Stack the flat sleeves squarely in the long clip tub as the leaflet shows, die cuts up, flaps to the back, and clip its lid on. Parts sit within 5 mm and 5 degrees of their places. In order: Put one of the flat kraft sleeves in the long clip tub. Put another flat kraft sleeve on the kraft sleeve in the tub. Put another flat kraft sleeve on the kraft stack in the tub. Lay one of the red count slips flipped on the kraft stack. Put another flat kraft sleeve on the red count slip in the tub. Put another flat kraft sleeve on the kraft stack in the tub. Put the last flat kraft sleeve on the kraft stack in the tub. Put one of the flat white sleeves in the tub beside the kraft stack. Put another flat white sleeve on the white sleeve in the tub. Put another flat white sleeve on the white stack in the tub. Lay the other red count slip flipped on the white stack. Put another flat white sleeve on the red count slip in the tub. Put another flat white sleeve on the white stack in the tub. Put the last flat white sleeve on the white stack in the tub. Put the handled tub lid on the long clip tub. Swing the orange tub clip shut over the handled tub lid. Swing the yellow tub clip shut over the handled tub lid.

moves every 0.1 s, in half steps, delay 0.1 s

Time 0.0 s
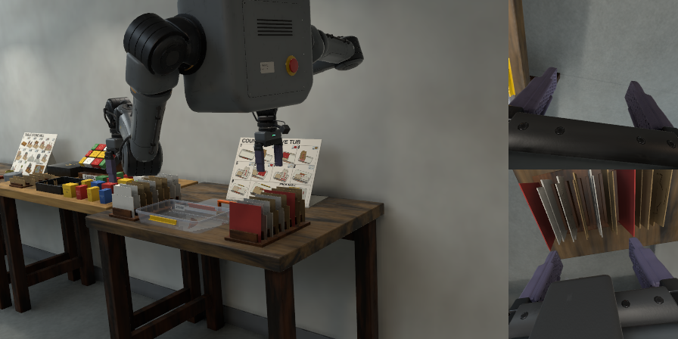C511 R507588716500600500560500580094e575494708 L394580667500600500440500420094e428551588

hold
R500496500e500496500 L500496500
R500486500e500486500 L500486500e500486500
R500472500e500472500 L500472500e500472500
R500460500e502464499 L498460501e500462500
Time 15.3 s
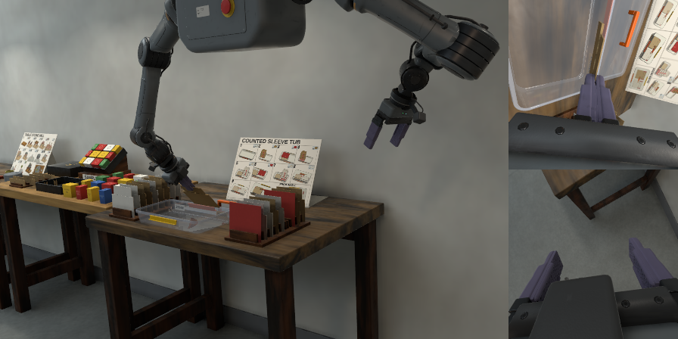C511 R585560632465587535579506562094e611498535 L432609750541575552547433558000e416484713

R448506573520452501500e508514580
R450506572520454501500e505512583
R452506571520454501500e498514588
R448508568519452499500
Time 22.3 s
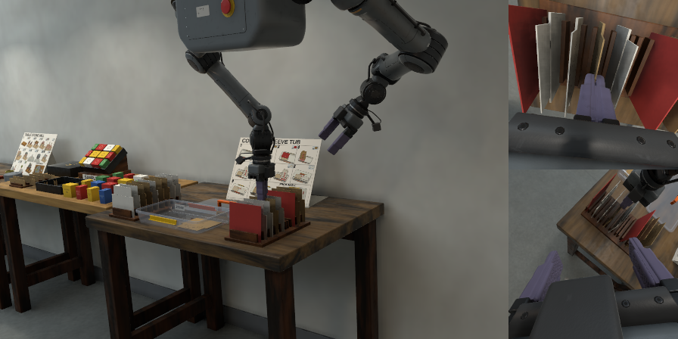C511 R553564678434574513484468593094e606496598 L498617717496600495561506579000e455488724

hold
L501476502
L500448504
L492410514499502498500e459442522
L480384522501510497500e437422521
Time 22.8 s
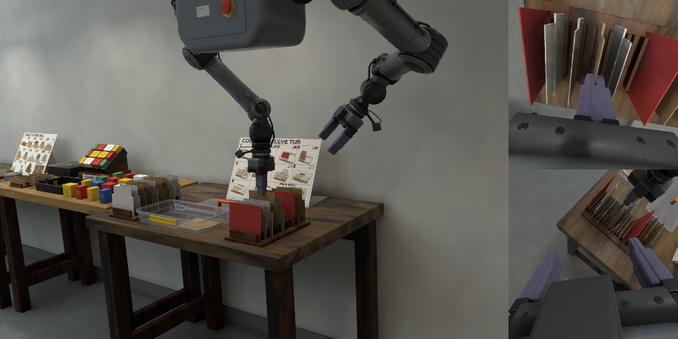C511 R553564678434574513484468593094e606496598 L498609717496600495561506579000e453485726

L457380533505532496500
L438394540510556492500
L425430540514576491500
L423464539516588492500
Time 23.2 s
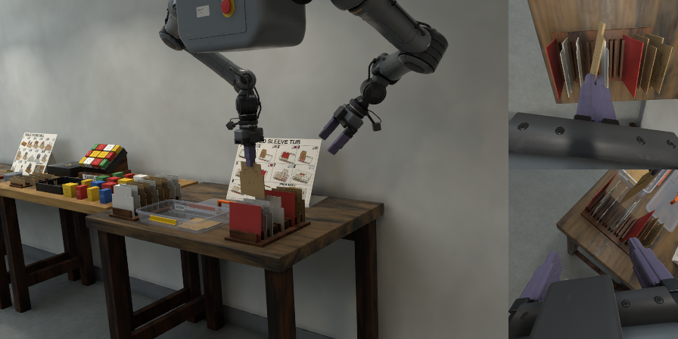C511 R553564678434574513484468593094e606496598 L488584725501600502582498557000e434468728

L422482537519590493500
L422486537523588494500
L422488537525590499500
L422490537529590502500
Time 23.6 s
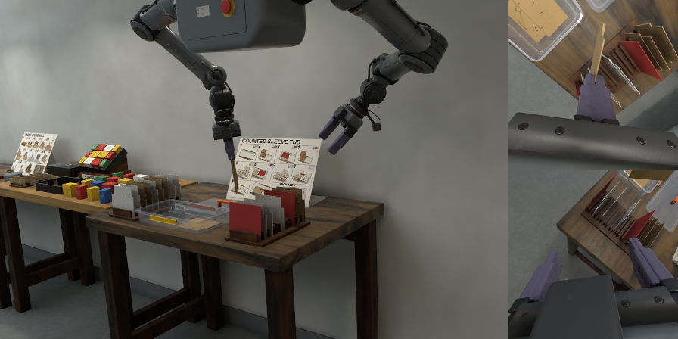C511 R553564678434574513484468593094e606496598 L471580734510599514599491492000e413459719

L421492540531592503500
L417492541534592507500
Re501500502 L418496543538592510500e456476455
L419502541539592513500
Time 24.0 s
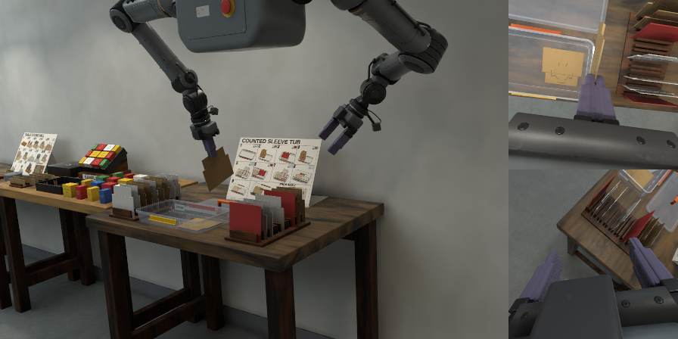C511 R553564678434574513484468593094e606496598 L453578743521594527571505429000e399452708

L421516540542590516500
L426532536546586519500
L443558525547586523500
L462586512548584527500
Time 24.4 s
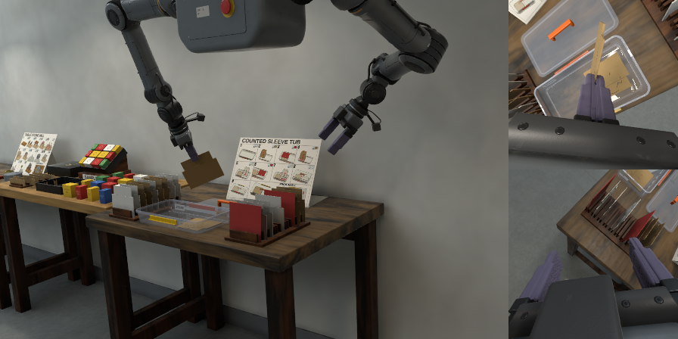C511 R553564678434574513484468593094e606496598 L436583751530587539510538408000e397450705

L478600499548574527500
L488602492546560521500e595640538
L498584488535542513500e574628509
L505556490518522504500e536588487
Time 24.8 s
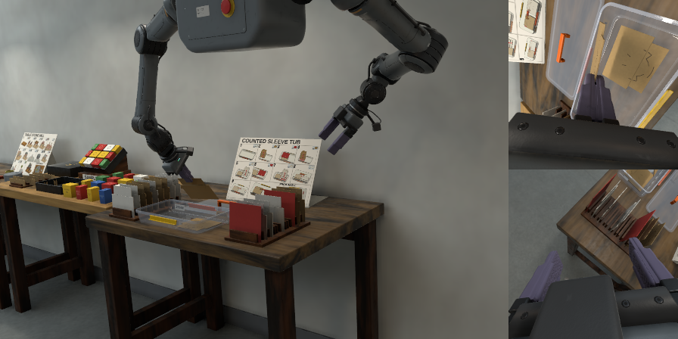C511 R553564678434574513484468593094e606496598 L432604751539577550458563435000e414473716

L500530496509506501500e509546484
L499512498
hold
hold
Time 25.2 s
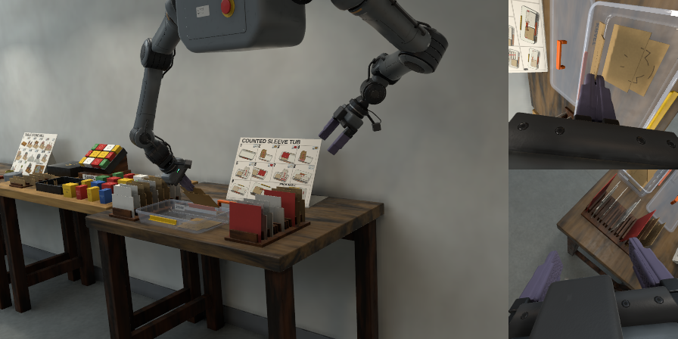C511 R553564678434574513484468593094e606496598 L432610750541575552454567442000e418485713

L500504500
L500526500
L503550501e507554472
L502560499e505564462
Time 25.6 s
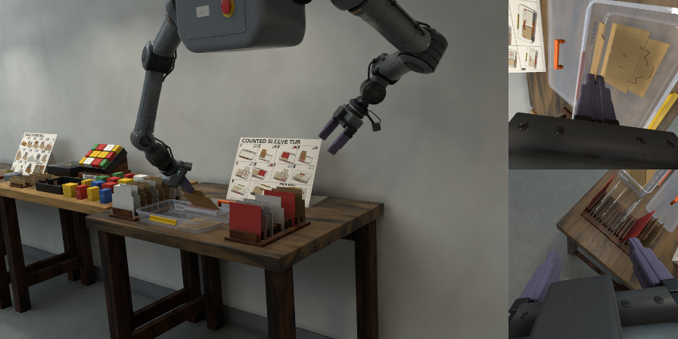C511 R553564678434574513484468593094e606496598 L432614751542575552454567442000e419488713

L496556500500500500500
L499540503
L500524500500500500526
L500510500
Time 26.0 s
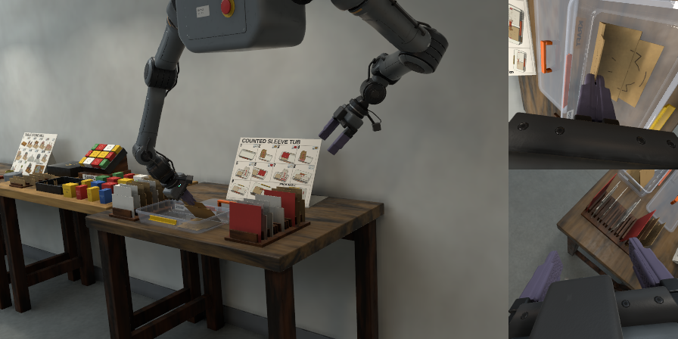C511 R553564678434574513484468593094e606496598 L432624751542574552454567442000e421501705

hold
hold
hold
hold
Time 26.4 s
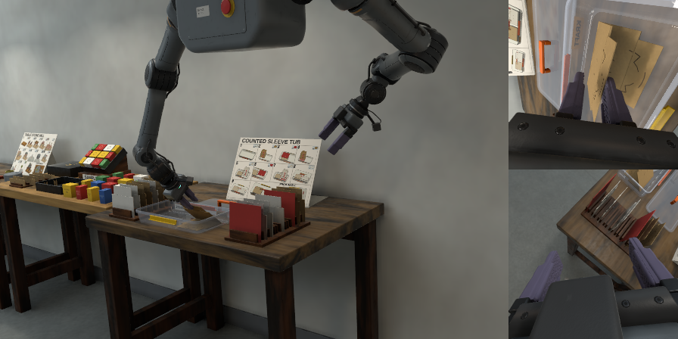C511 R553564678434574513484468593094e606496598 L432625751542574552454567442026e422502704

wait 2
L490516489
L481530477
L481540471495500504500
L484540480489500510500
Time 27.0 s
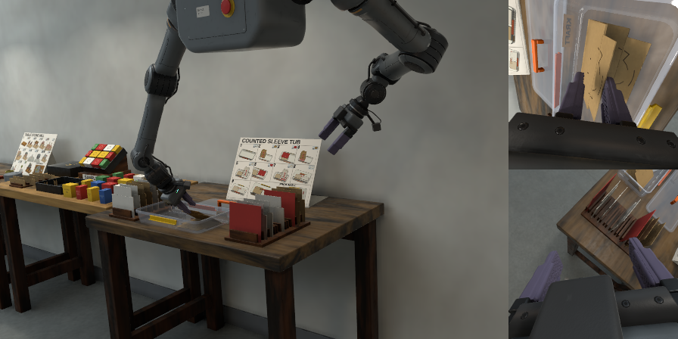C511 R553564678434574513484468593094e606496598 L429629747542575551453566441026e422506699

L490538491479500518500
L493536494470500524500
L497532499468500524500
L497524497468500524500
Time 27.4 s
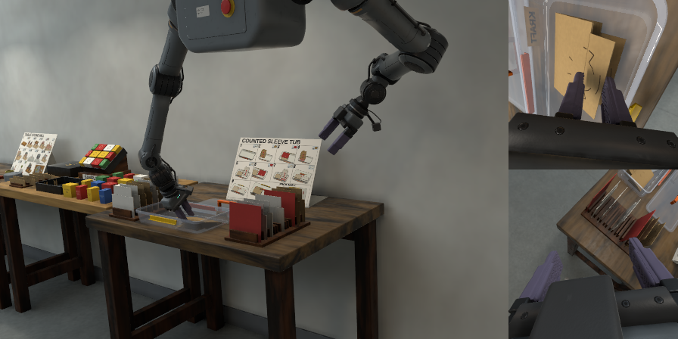C511 R553564678434574513484468593094e606496598 L427638745530588537445548431026e425507701

L493494492480500516500
L493466492492498507496
L502456493492486503500
L529458498487470499500e478434534
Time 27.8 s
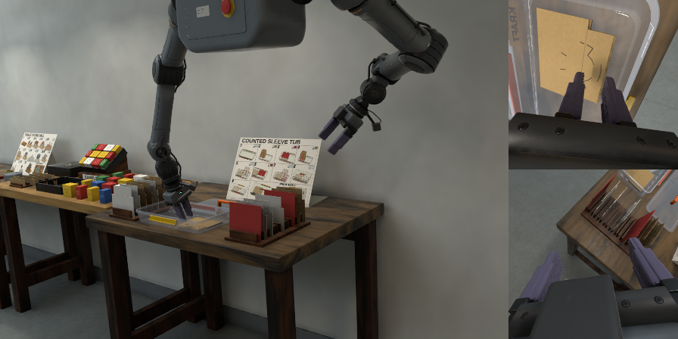C511 R552564678434574513484468593094e606496598 L426635743521594526443533425026e427498710

L562460501480446492500
L584462501477426489500
L594464501476414487500
L598464500477408489500
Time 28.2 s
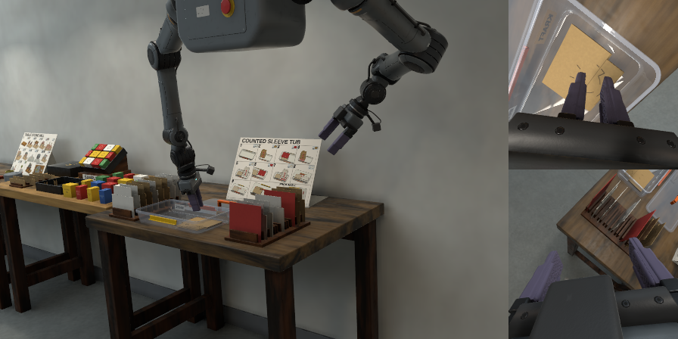C511 R553564678434574513484468593094e606496598 L441626743516597520485523404022e424485717

L600464499478406491500
L601462501478406491500
L599462502478404493500
L597464503482404496500
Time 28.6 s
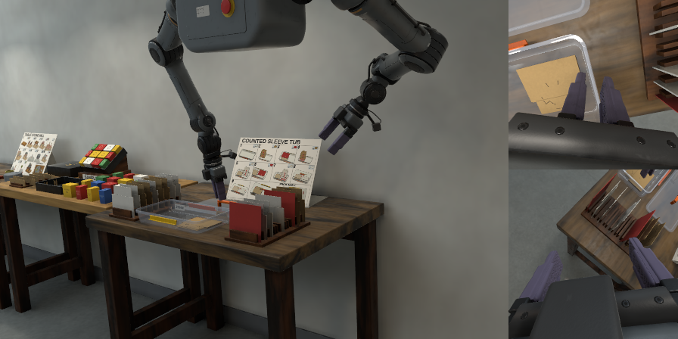C511 R553564678434574513484468593094e606496598 L462618743511599513554505416022e425481720

L599464502484404497500
L600466499485404499500e550514516
L600470499485404501500
L601476501486402503500
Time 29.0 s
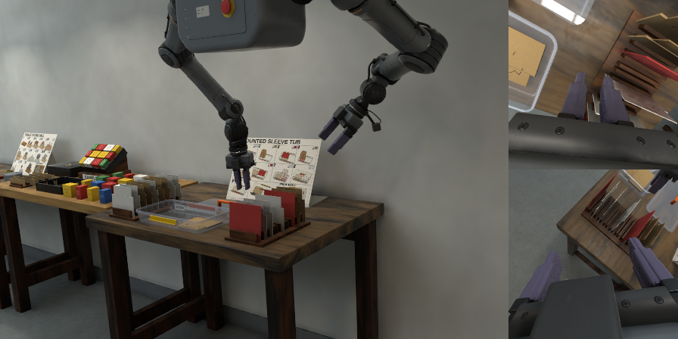C511 R553564678434574513484468593094e606496598 L484610744505600507596497474022e433482723

L596488501487402505500
L598496500489404506500
L596500501492406507500
L590500501493412509500
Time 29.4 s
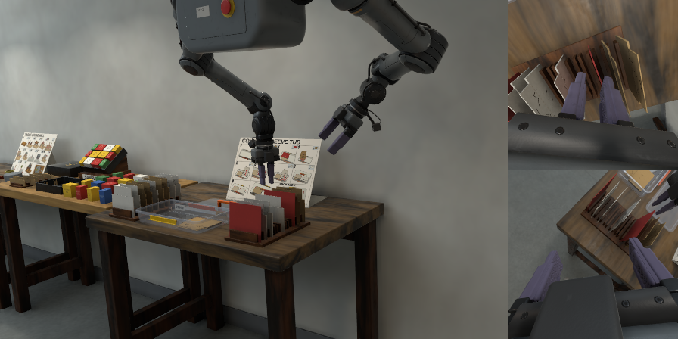C511 R553564678434574513484468593094e606496598 L506607744500600499589501546022e450490723

L564500500496436508500
L540500500498460505500
L517502500499480503500
hold
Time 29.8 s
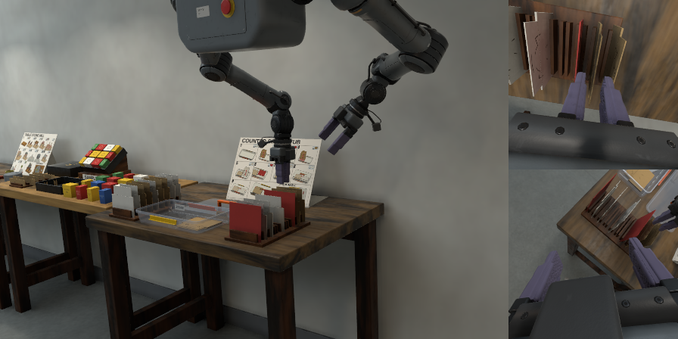C511 R553564678434574513484468593094e606496598 L519607744496600495561506579022e467496720

hold
hold
hold
L498520501
L497540499
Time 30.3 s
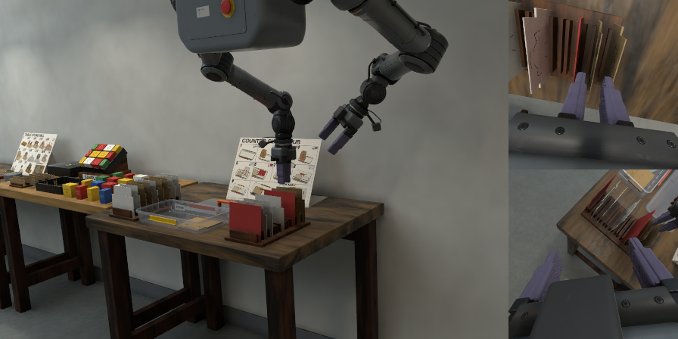C511 R553564678434574513484468593094e606496598 L519608744496600495561506579022e468496720

L498544494
L499534498
L501518502
L500506500
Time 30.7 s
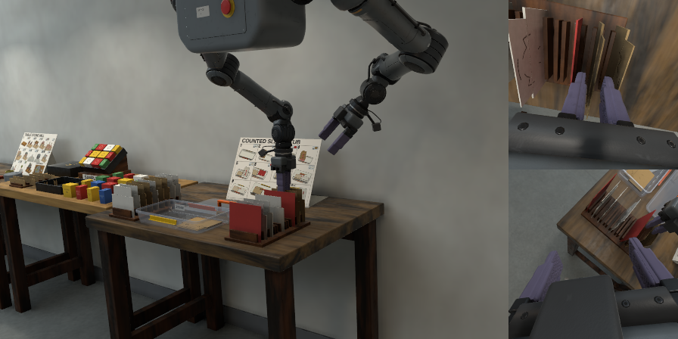C511 R553564678434574513484468593094e607496598 L519616743496600495561507579022e472500717

hold
L500500500500500500478
hold
hold
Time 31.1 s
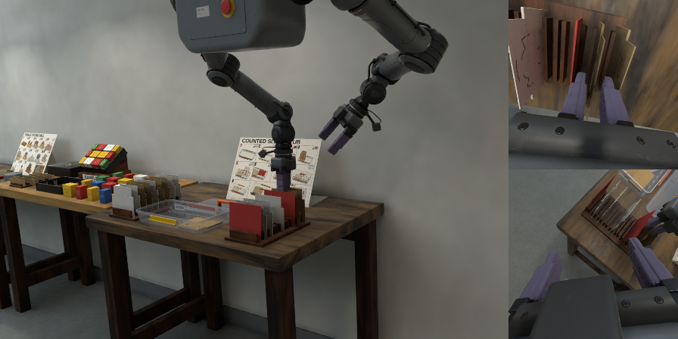C511 R553564678434574513484468593094e606496598 L519617743496600495561506579022e473501716

hold
hold
hold
hold
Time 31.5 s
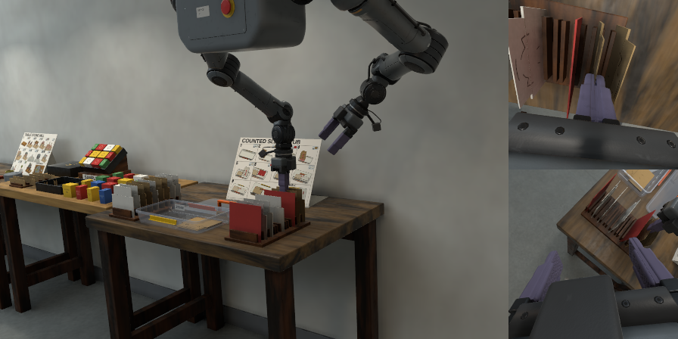C511 R553564678434574513484468593094e606496598 L519617743496600495561506579001e473501716

hold
L501476502
L498448505
L487412517e447450536
L469386531500500500500
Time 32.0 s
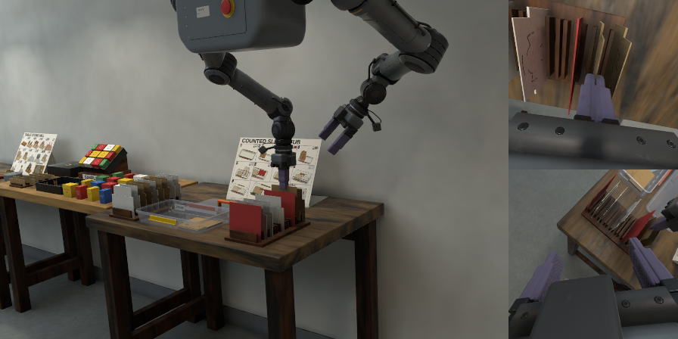C511 R553564678434574513484468593094e607496598 L519611744496600495561506579000e469498719

L435380549503500497500
L401394556506500493500
L370434541515500488500
L354474520523500481500
